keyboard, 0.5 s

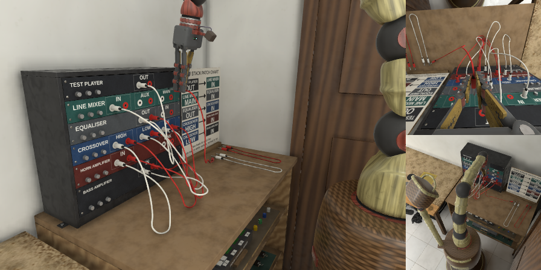R -68 83 908, -15 98 11, -53 1 -85, 12. Base. Camera 461, 0 27 96, 100 0 0

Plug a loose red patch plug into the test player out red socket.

> a35 r12 w2 x12
